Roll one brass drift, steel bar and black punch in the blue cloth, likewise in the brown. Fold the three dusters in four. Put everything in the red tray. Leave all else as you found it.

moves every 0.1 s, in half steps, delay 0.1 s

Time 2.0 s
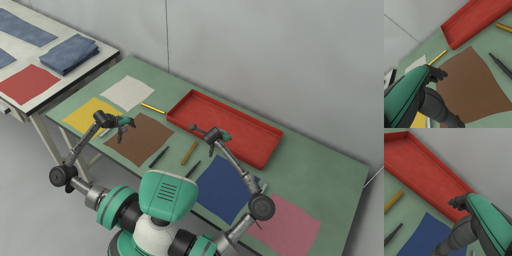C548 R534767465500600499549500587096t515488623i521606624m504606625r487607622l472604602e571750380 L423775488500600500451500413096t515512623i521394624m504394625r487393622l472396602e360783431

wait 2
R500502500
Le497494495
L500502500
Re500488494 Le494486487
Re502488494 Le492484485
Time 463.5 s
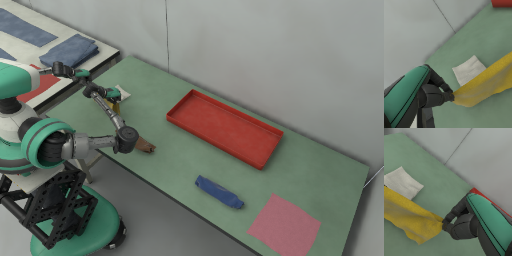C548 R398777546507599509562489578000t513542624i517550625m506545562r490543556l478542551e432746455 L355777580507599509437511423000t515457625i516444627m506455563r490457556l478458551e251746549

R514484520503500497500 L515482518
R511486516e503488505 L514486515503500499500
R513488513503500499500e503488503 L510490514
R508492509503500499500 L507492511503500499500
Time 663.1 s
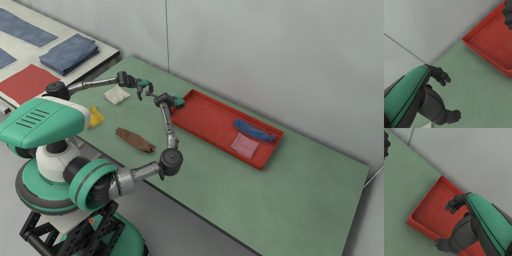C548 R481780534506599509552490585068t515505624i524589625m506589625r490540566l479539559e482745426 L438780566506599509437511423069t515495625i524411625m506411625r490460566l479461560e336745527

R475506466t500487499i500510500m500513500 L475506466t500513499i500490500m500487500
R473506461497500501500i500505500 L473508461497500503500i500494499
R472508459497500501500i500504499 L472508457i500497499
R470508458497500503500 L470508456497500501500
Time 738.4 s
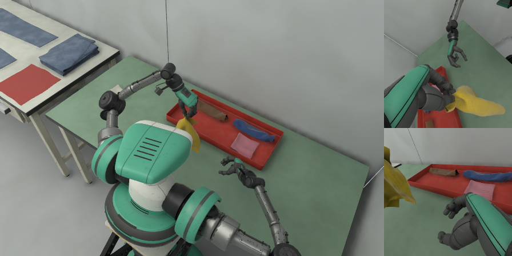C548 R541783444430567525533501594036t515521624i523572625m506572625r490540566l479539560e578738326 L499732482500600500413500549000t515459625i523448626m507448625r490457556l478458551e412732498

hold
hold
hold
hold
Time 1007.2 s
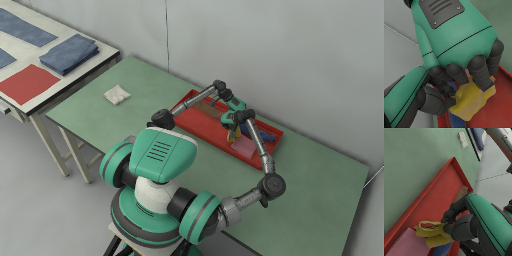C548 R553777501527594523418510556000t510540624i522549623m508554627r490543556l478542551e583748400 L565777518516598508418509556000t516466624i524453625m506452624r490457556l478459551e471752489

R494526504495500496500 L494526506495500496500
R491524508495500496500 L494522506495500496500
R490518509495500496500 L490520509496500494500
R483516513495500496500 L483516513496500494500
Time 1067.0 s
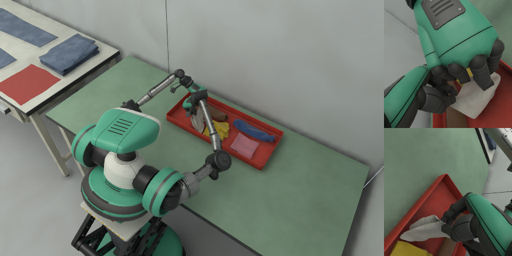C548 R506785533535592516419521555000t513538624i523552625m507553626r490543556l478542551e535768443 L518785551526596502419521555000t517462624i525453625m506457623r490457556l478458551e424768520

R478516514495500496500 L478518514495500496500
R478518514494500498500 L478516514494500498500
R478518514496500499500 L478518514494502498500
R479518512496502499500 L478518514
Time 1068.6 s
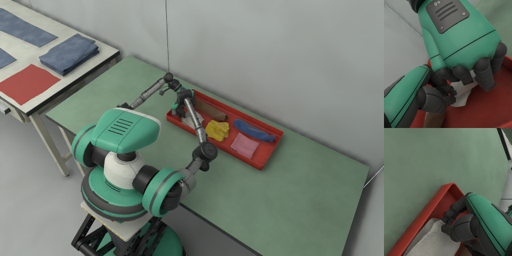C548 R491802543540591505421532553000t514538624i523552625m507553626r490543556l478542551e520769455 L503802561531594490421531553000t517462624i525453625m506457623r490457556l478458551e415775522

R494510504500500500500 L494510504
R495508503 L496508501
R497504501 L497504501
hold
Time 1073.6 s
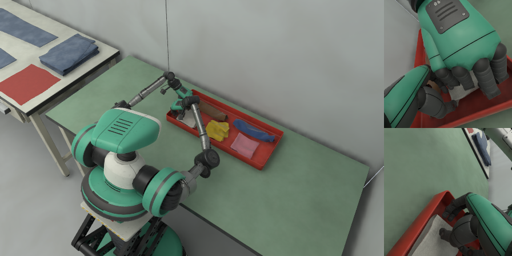C548 R486802547515596522412503546021t515529624i524565625m506565625r490540566l478539560e523777450 L496803566507600506411503546022t515471625i524435625m506435625r490460566l479461560e412773524

R501474498 L500474500
R500474500 L500474500
R500474500 L500474500
R500474500 L501474498
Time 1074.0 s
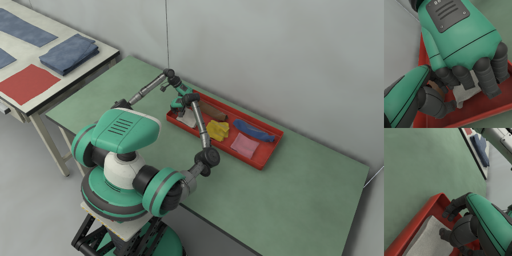C548 R486797547515596522411503546021t515529624i524565625m506565625r490540566l478539560e523775451 L497797566507600506411503546022t515471625i524435625m506435625r490460566l479461560e413770524

R501474498 L501474498
R500474500 L499474497
R498474499 L498474499
R498474499 L500474500
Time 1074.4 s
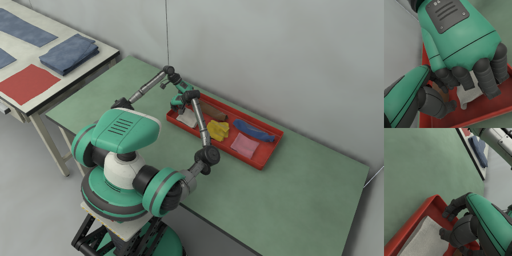C548 R487792547515596522411503546021t515529624i524565625m506565625r490540566l478539560e523772452 L497792566507600506411503546022t515471625i524435625m506435625r490460566l479461560e414768525

R499474497 L500474500
R501478498 L500478500
R500482500 L500482500
R500490500 L500490500
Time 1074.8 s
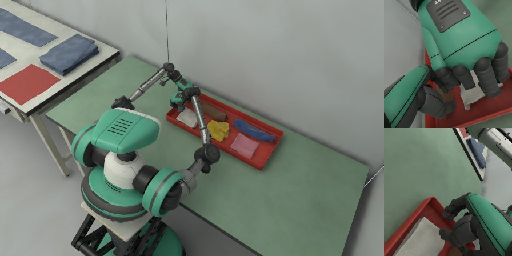C548 R486788546515596522412504546021t515529624i524565625m506565625r490540566l478539560e523770453 L497788566507600506411503546022t515471625i524435625m506435625r490460566l479461560e414765525

hold
hold
hold
R506494496499502502500t500494500i500506500m500506500 L498494499t500505500i500495500m500495500
R511490493499506502500t500488500i500512500m500512500 L496490501t500511500i500489500m500489500
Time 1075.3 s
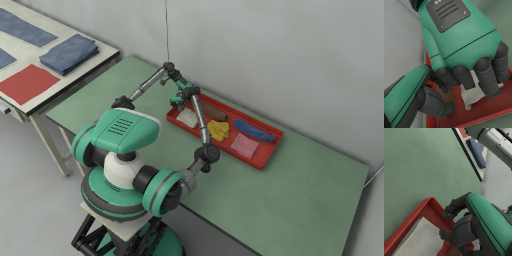C548 R486787547515596522412503547022t515528624i524565625m506565625r490540566l478539560e523769453 L497787566507600506411503546022t515472625i524435625m506435625r490460566l479461560e415765525

R517484487499510502500t500488500i500512500m500512500 L494484500t500515500i500485500m500485500
R522480484497512503500 L492482499499498502500t500517500i500483500m500483500
R528474480497514503500 L489478501t500518500i500483500m500483500
R533472477499518504500 L489474502501496503500t500518500i500483500m500483500
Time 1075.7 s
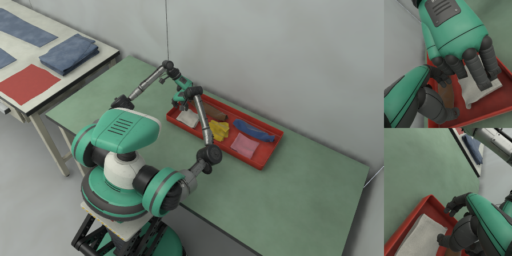C548 R490783544515597519415502553047t515516624i524578625m506578625r490540566l478539560e525769451 L495784566506600506411503545059t515490625i524416626m506416626r490460566l479461560e414764525

R539468473498520506500e534490475 L485470501t501517499i500485500m500483500
R543468472496524505500 L484468499499496502500t501512498i500492500
R545470473496526505500 L482468498499496502500t500506499i500495499e485484506
R544478475496526505500 L482468498499496502500e485484506
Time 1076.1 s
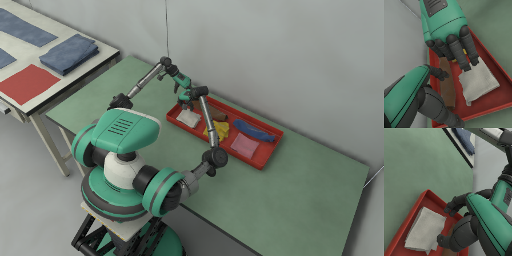C548 R498777539514598515424501565048t515515624i524578625m506579625r490540566l478539560e531767447 L492778566505600506410502543096t515509624i524399626m506397626r490460566l479461560e413762526

R542488474496526507500 L480472497501496503500
R540496476498526506500 L480476495499496502500
R541498480499526504500 L480478497499494502500
R541498480499526504500 L480480497499492502500
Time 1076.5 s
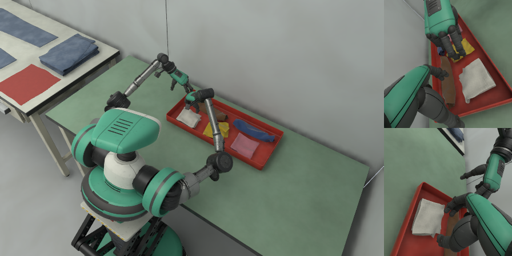C548 R507775534512599511437499578048t515515624i524578625m506579625r490540566l478539560e537768441 L488773566503600506408501540096t515511623i524396625m506396626r490460566l479461560e410760527

R539500479499526504500 L479482495499490502500
R538500481499528504500 L477482494497488501500
R539500484499528504500 L477484492497488501500
R539500484499526504500 L475484492498488499500
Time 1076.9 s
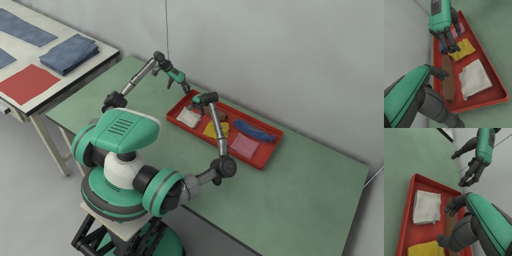C548 R515775530511599508453498588048t515515624i524578625m506579625r490540566l478539560e541769436 L484769565502600506406500533096t515511623i524396625m506396626r490460566l479461560e405760528

R539500484499526504500 L475484492498490499500
R539502484499528504500 L473484491497488501500
R537502485501526504500 L474484489497488501500
R539502486501526504500 L473486487497488501500
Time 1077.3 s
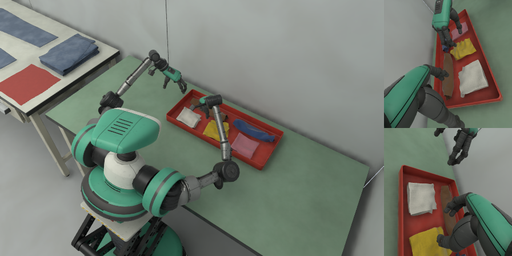C548 R523776526510599506471497596048t515515624i524578625m506579625r490540566l478539560e543770431 L479766563501600505403500525096t515511623i524396625m506396626r490460566l479461560e400761529

R538502488499526504500 L473488487498488499500
R537504489499528504500 L472488484498488499500
R535506491499528504500 L472486484497488501500
R537506491499528502500 L470488483497490501500
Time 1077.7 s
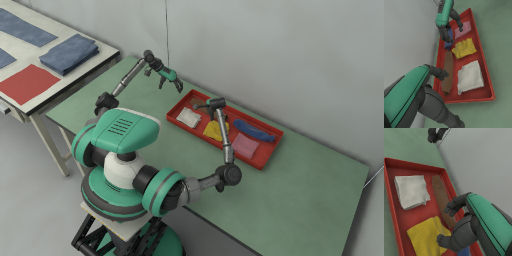C548 R531777524508600504490497599048t515515624i524578625m506579625r490540566l478539560e545771427 L473763560501600504401501517096t515511623i524396625m506396626r490460566l479461560e394763529

R537506491499526504500 L470490482497490501500
R534506493501526504500 L468490481498488499500
R535508495501526504500 L468490481498488499500
R533510496499526504500 L469490479497488501500e463502496
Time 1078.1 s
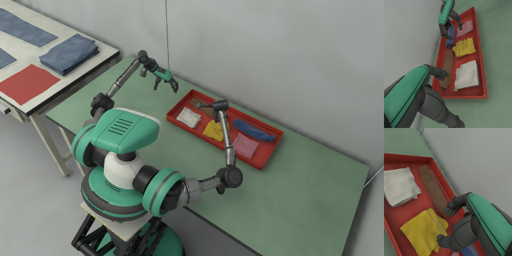C548 R538778522505600502509497600048t515515624i524578625m506579625r490540566l478539560e547771424 L467761557501600503400501509096t515511623i524396625m506396626r490460566l479461560e387764529

R533512496499528504500 L467492478497488501500e463498496
R532512498499528502500 L467492478499488502500e461500495
R530514499499526502500 L468494476497488501500
R529514501499524504500 L468494476497490501500
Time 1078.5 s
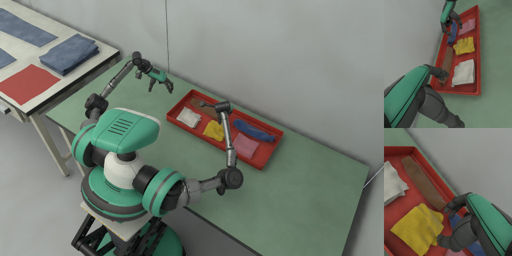C548 R545781522503600501528498596048t515515624i524578625m506579625r490540566l478539560e547772423 L461760553500600502400500500096t515511623i524396625m506396626r490460566l479461560e380765528

R527512503501522504500 L469496479498490499500
R523512501501520503500e501496498 L473498480498492499500
R516512501499518502500 L477498482497492501500
R514510503499516502500 L482498485499494502500
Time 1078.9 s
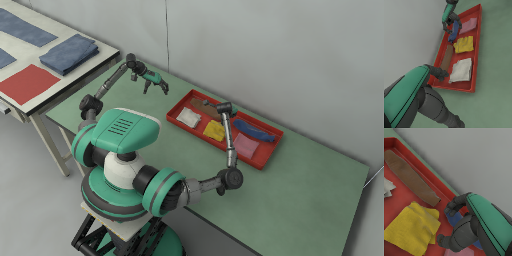C548 R550783522501600501542499591048t515515624i524578625m506579625r490540566l478539560e547772423 L455759548500600501400500494096t515511623i524396625m506396626r490460566l479461560e373766526

R510510501499512502500 L487500489499496502500
R508506503500508500500 L490500492500496500500
R504502501
hold
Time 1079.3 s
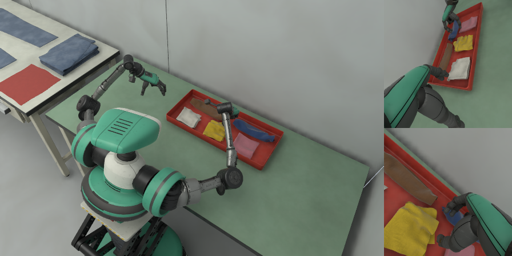C548 R552785523500600500549500587048t515515624i524578625m506579625r490540566l478539560e547772424 L452759546500600501401500490096t515511623i524396625m506396626r490460566l479461560e369766525

hold
hold
R500504500t500498500i500503500m500502500
R499510502t500495500i500505500m500504500
R499518504m500504500
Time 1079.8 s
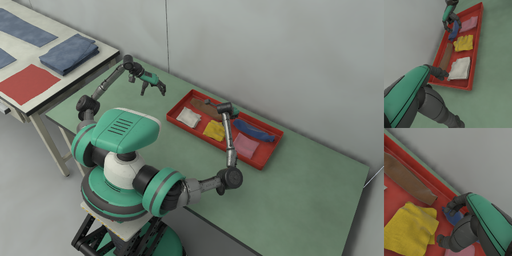C548 R552786523500600500549500587050t515514624i524580625m506580625r490540566l478539560e547772424 L452759546500600501401500490096t515511623i524396625m506396626r490460566l479461560e369766525

R498524506
R500528506
R501530504
R499530504
